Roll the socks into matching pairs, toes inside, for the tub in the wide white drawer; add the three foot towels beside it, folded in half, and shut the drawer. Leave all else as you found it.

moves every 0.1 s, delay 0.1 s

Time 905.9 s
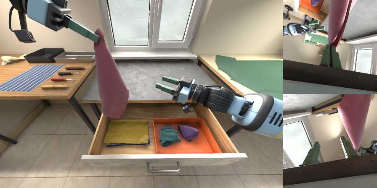C543 R518558337419505558442500418055e627556262 L464513334577558526468500595003e377512266 E500543

hold
hold
hold
hold
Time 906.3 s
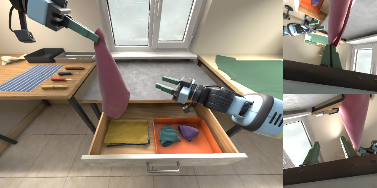C543 R518558337419505558442500418055e627556262 L464513334577558526468500595003e377512266 E500543

hold
hold
hold
hold
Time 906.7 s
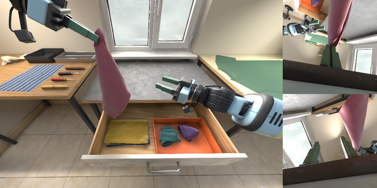C543 R518558337419505558442500418055e627556262 L464513334577558526468500595003e377512266 E500543

hold
hold
hold
hold
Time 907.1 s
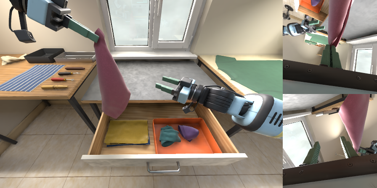C543 R518558337419505558442500418055e627556262 L464513334577558526468500595003e377512266 E500543

hold
hold
hold
hold
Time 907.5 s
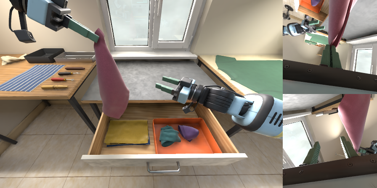C543 R518558337419505558442500418055e627556262 L464513334577558526468500595003e377512266 E500543

hold
hold
hold
hold
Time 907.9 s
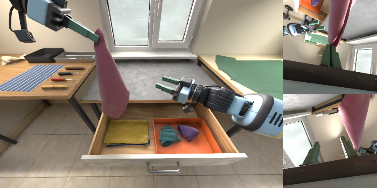C543 R518558337419505558442500418055e627556262 L464513334577558526468500595003e377512266 E500543

hold
hold
hold
hold
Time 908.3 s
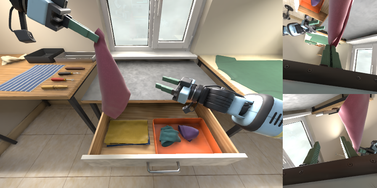C543 R518558337419505558442500418055e627556262 L464513334577558526468500595003e377512266 E500543

hold
hold
hold
hold
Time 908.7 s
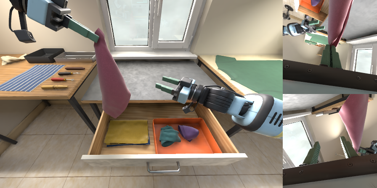C543 R518558337419505558442500418055e627556262 L464513334577558526468500595003e377512266 E500543

hold
hold
hold
hold
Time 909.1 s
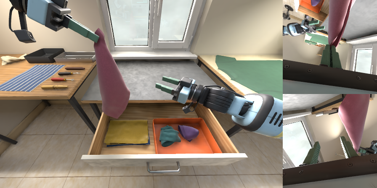C543 R518558337419505558442500418055e627556262 L464513334577558526468500595003e377512266 E500543

hold
hold
hold
hold
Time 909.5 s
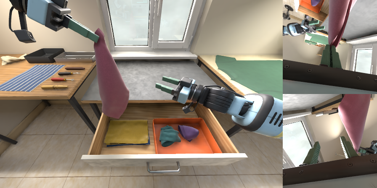C543 R518558337419505558442500418055e627556262 L464513334577558526468500595003e377512266 E500543

hold
hold
hold
hold
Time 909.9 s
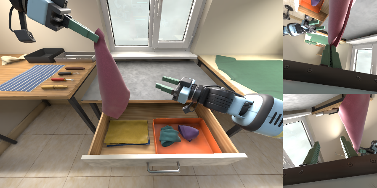C543 R518558337419505558442500418055e627556262 L464513334577558526468500595003e377512266 E500543

hold
hold
hold
hold
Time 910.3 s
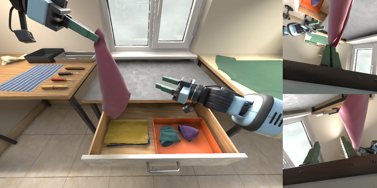C543 R518558337419505558442500418055e627556262 L464513334577558526468500595003e377512266 E500543

hold
hold
hold
R499500499 L500501500501502501500
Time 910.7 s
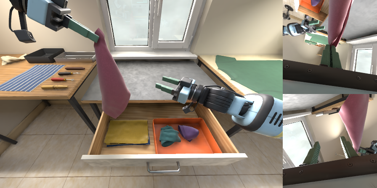C543 R518558337419505558442500418055e627556262 L464513334577558526468500595003e377512266 E500543

R499501499 L500502499503505503500
R498502499500499500500 L500503499505507505500
R497502498 L500503499507509507500
R497502498500499500500 L500504499508512508500
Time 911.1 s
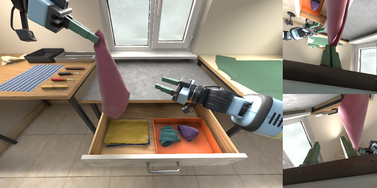C543 R518558337418505557443500418055e627557262 L464514334576561523476493597003e378512267 E500543

R497503497 L500505499508513509500
R497503497500499500500 L500505498509513509500
R496503497500498500500 L499505498509513509500
R496503497 L499505499509514509500
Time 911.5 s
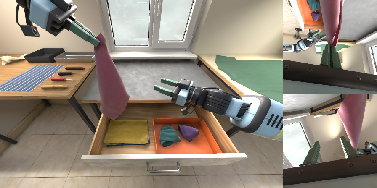C543 R516560336417505556444500417055e626557262 L464516333570569517499476597003e382511270 E500543

R496503497500499499500 L499505499509514509500e507495504
R497503497 L500504499509513509500e507493503
R497502497500499500500 L499504499509513509500
R497503498499498500500 L499505499509513509500
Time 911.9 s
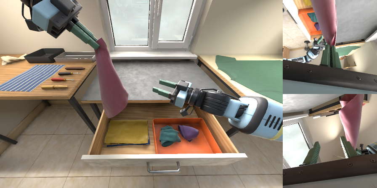C543 R515561334416506554445501416055e626558262 L464519333563576514523465591003e385509272 E500543

R497503498 L499504499509513509500
R497502497500499500500 L499504499509513509500
R496503497 L499504499509514509500
R496503498500499500500 L499504499509514509500
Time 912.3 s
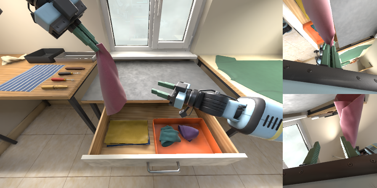C543 R513562333415506553447500415055e625558263 L463521333555583513545457578003e387508273 E500543

R497503497 L499504500509513509500
R497503497500499499500 L499504500509513509500
R497503497500498499500 L499504499508513509500
R497503498 L499504499507514509500
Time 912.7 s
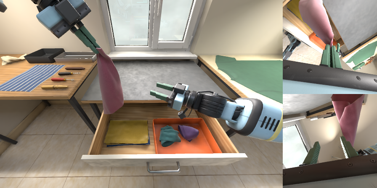C543 R512563332415507552448501414055e625559263 L463523333547587515563455564003e389507274 E500543

R497503498500499500500 L500505499506516508500
R496503497 L500505499505517507500
R496503497500499500500 L500505498504516507500
R497503497499498500500 L500505498504516508500
